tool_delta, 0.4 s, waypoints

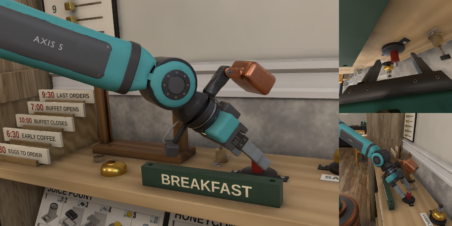R 138 223 644, 66 70 26, -36 0 93, 80. Camera 1129, -1 20 98, 100 7 0

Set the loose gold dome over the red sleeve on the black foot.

R579565375486499485500
